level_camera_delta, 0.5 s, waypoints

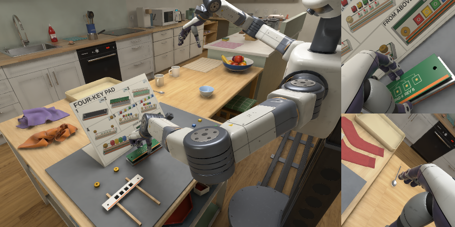R 93 232 1065, 0 100 0, -83 0 56, 96, tips 15 -12 123, 21 106 124, 4 106 125, -13 107 122, -28 104 102. L -136 588 653, 0 100 0, 70 0 -71, 47, tips 16 -15 124, 24 -77 126, 6 -78 125, -10 -41 62, -22 -40 57. Base. Camera 633, -1 53 85, 100 3 0

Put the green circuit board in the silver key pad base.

R500500500 L500511500500500500498i500501500m500501500r500500500l500500500
